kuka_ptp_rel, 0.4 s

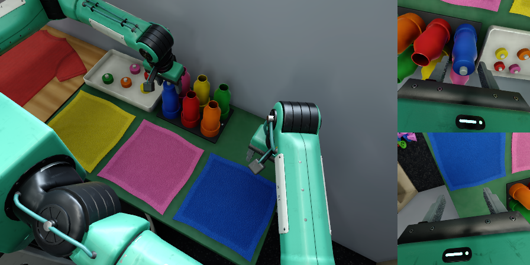R joints 122 89 -111 121 -84 99 -149, 419 -475 211, 1 2 -100, 0 100 2, 77. L joints 88 7 -87 99 76 -94 97, 526 -91 153, 21 1 -98, -10 100 -1, 60. Torso joints 593. Base. Camera 76 -476 841, 44 26 -86, 56 -83 4

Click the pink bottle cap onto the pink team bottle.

L: PTP_REL {A1 1.30, A2 0.00, A3 1.48, A4 0.00, A5 1.49, A6 -1.40, A7 -0.24}
